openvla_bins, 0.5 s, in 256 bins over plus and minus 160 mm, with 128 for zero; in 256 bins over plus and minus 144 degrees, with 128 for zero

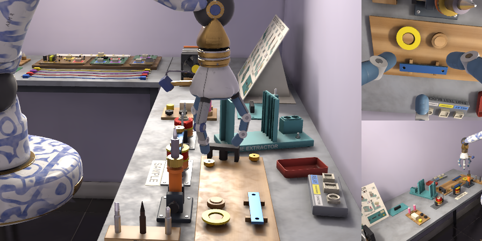R 66 37 1004, 3 95 32, 48 -29 83, 65, tips 0 -41 146, 35 20 147, -35 21 147. Camera 525, 0 -95 -31

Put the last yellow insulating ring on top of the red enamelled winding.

131 215 135 128 128 129 118 128 128 128 128 128 128 128 128 128
